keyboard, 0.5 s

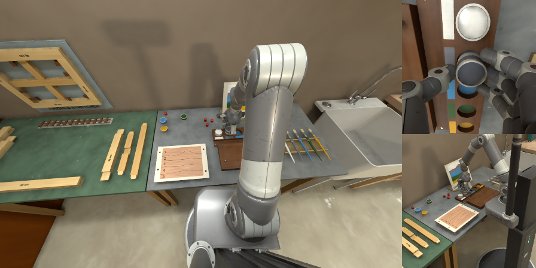R 191 709 549, 0 100 0, -8 0 100, 42, tips 0 -30 175, 30 25 177, 0 35 179, -30 25 177. Base. Camera 778, 0 81 58, 100 0 0

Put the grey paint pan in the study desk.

> f10 s1 x15
